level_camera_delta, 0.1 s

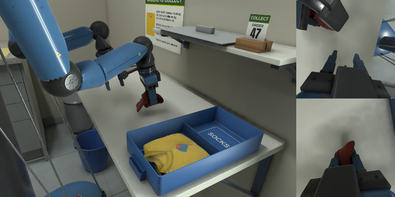R 20 374 759, 18 98 10, 28 5 -96, 36. L -136 332 804, 23 97 -11, -90 17 -39, 50. Base. Camera 1257, 1 44 90, 100 -1 0

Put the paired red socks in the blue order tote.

R503490495501499497499 L500500500 B500500500
